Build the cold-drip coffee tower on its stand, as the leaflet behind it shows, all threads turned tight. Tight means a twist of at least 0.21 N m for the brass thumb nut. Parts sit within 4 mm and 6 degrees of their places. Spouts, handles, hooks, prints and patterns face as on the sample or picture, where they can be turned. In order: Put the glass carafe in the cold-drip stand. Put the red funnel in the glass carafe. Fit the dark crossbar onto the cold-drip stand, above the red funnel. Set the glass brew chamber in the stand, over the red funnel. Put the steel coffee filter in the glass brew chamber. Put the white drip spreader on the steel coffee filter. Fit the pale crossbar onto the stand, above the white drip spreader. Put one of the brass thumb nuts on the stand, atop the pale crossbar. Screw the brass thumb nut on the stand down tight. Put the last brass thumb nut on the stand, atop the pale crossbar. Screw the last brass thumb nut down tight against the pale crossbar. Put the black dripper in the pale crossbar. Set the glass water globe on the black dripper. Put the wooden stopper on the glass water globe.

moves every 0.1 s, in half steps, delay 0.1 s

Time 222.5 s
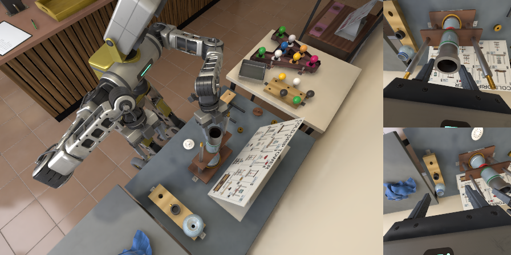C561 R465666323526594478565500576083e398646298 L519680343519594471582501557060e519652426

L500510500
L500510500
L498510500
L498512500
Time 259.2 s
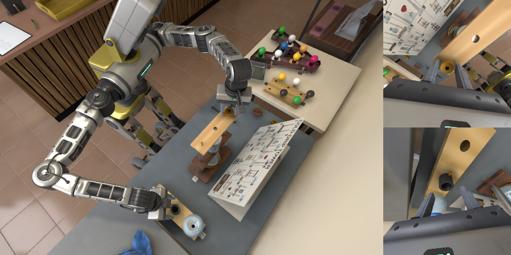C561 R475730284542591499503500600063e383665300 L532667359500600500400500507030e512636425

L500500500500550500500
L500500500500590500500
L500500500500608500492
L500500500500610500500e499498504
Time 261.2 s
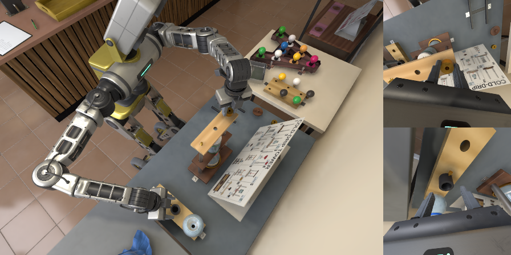C561 R475730284542591499503500600063e383665300 L532668360500600500598500519030e513638425

L500500500500540500500
L500500500500538500500
L500500500500536500500
L500500500500540500500
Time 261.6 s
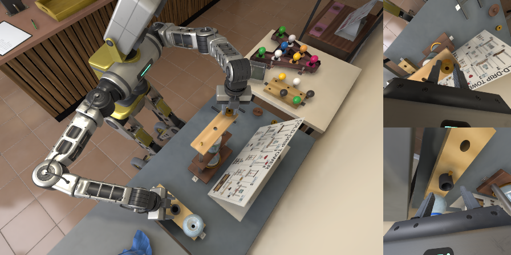C561 R475730284542591499503500600063e383665300 L532668360500600500600500494030e513638425

L500500500500566500500
L500500500500594500500
L500500500500608500500e500496500
L500500500500606500500
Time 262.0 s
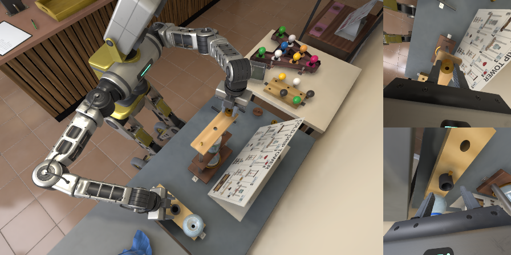C561 R475730284542591499503500600063e383665300 L532668360500600500582500443030e513639424

L500500500500582500500
L500500500500554500500
L500500500500540500500
L500500500500538500500
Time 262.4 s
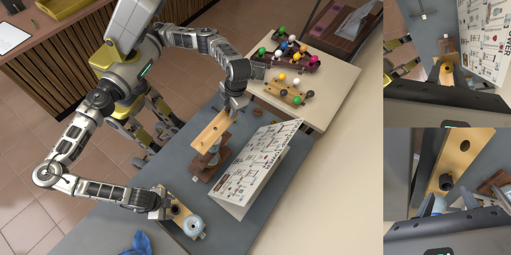C561 R475730284542591499503500600063e383665300 L532668360500600500538500408030e513639424

L500500500500536500500
L500500500500542500500
L500500500500566500500
L500500500500588500500e498496500
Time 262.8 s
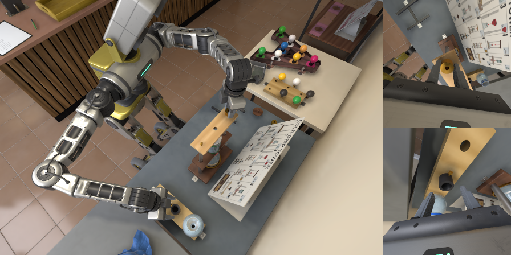C561 R475730284542591499503500600063e383665300 L532668360500600500503500400030e513639424

L500500500500578500500
L500500500500554500500
L500500500500540500500
L500500500500538500500
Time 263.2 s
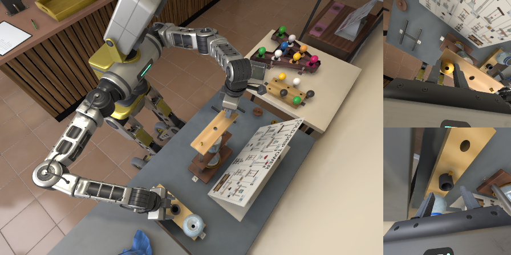C561 R475730284542591499503500600063e383665300 L532668360500600500462500408030e513639424

L500500500500536500500
L500500500500540500500
L500500500500566500500
L500500500500588500500
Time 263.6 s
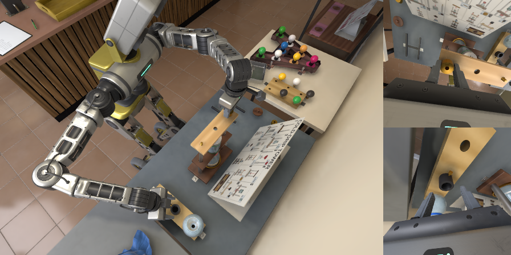C561 R475730284542591499503500600063e383665300 L532668359500600500436500423030e513639424

L500500500500564500500
hold
hold
hold
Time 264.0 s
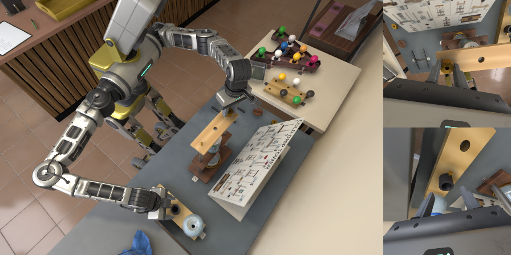C561 R475730284542591499503500600063e383665300 L532668359500600500413500452030e513640424

L500500500500462500512e499492504
L500500500500424500500
L500500500500400500500
L500500500500392500500
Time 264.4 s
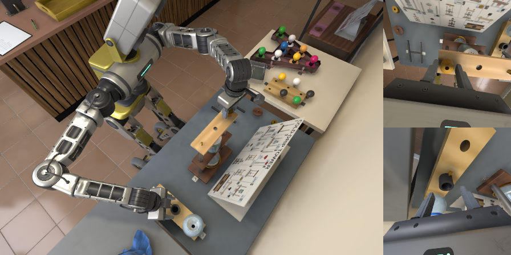C561 R475730284542591499503500600063e383665300 L532668359500600500443500418042e513639424

L500500500500388500500
L500500502502386500500
L500500500502386500500e496494501
L500500500500386500500
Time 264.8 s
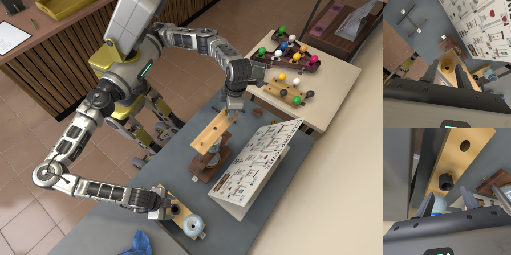C561 R475730284542591499503500600063e383665300 L532668360500600500522500402042e513639424

L500500500500386500500
L500500500500386500500
L500500500500386500500
L500500500500386500500e500494502
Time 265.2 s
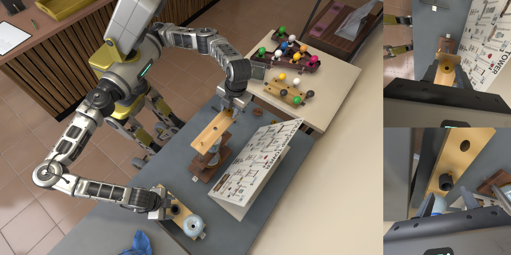C561 R475730284542591499503500600063e383665300 L532668359500600500587500451042e513639424

L500500500500386500500
L500500500500386500500
L500500500500386500500
L500500500500386500500
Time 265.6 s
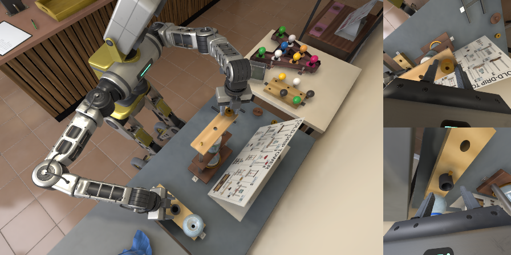C561 R475730284542591499503500600063e383664300 L532668360500600500595500531042e513638424

L500500500500386500500e498494502
L500500500500386500500
L500498500500386500500
L498500500500386500500
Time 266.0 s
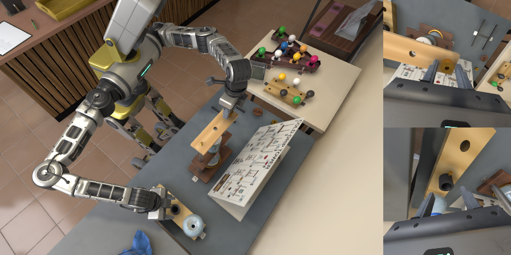C561 R475730284542591499503500600063e383665300 L532668360500600500550500587042e513637425

L500502500500386500500
L500500500500386500500e499496504
L500500500500386500500
L500498500500386500500
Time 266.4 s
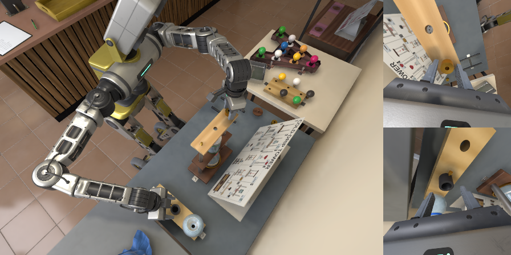C561 R475730284542591499503500600063e383665300 L531668360500600500459500591042e513637425

L500500500500386500500
L500500500500386500500e499494504
L500500500500386500500
L500500500500396500481
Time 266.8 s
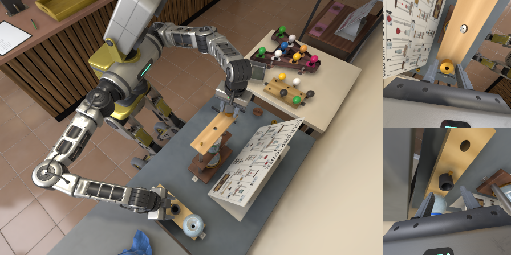C561 R475730284542591499503500600063e383664300 L531668360500600500405500531042e512636425

L500500500500438500500
L500500500500492500500
L500500500500550500500
L500500500500590500500
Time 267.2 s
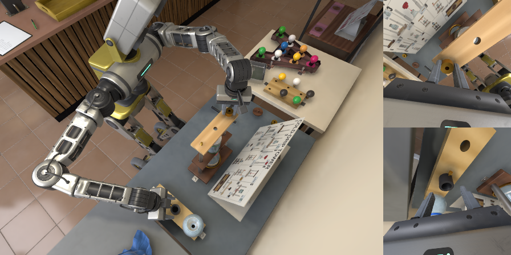C561 R475730284542591499503500600063e383665300 L532668359500600500401500512029e513637425

L500500500500608500492e500500502
L500500500500612500500
L500500500500612500500
L500500500500610500504
